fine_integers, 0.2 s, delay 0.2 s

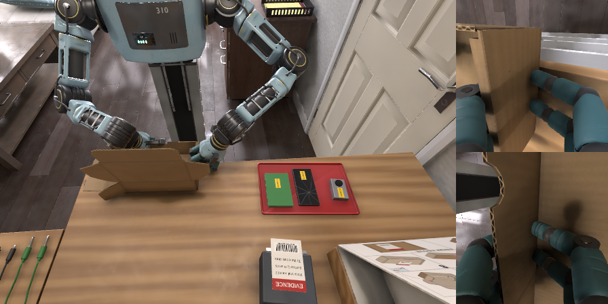R 368 -65 819, -40 8 -91, 92 -1 -40, 0, tips 18 -7 129, 19 6 128, -19 7 129, -19 -7 130. L 439 111 821, -1 -50 -86, 2 86 -50, 7, tips 19 5 126, 19 -18 130, -19 -19 130, -19 4 125. Base. Camera 893 174 1478, -61 5 -79, 8 100 0
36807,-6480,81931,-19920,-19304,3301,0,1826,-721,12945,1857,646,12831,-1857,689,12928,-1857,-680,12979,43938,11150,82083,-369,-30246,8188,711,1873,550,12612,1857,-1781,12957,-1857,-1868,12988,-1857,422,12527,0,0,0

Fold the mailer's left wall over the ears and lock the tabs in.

36835,-6424,81695,-19810,-19310,3272,0,1788,877,12130,1857,-1844,11237,-1857,-1189,12031,-1857,2334,10778,43950,10831,83342,-390,-30998,4681,1650,1871,1053,12653,1857,-2110,12965,-1857,-2302,12987,-1857,932,12648,6,7,2
